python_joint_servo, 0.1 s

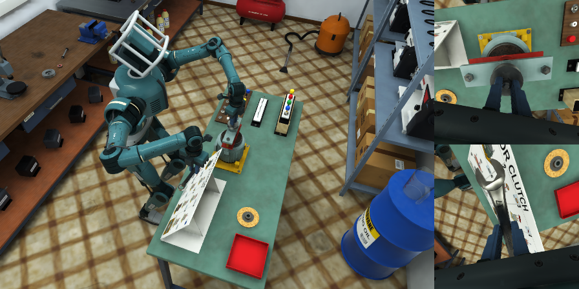R joints 127 64 -111 100 -72 100 -43, 430 -346 1101, 0 0 -100, 98 -20 0, 17. L joints 116 13 -113 78 -61 81 -144, 503 44 1041, -1 0 -100, 35 94 0, 16. Torso joints 385. Base. Camera 699 -1061 2150, -16 63 -76, 96 29 4
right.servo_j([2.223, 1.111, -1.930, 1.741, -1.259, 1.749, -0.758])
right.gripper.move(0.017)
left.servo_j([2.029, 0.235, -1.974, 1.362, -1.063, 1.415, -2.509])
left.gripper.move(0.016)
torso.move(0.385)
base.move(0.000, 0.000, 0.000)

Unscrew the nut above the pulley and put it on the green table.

right.servo_j([2.224, 1.110, -1.930, 1.741, -1.259, 1.750, -0.758])
right.gripper.move(0.000)
left.servo_j([2.038, 0.231, -1.989, 1.362, -1.049, 1.405, -2.358])
left.gripper.move(0.000)
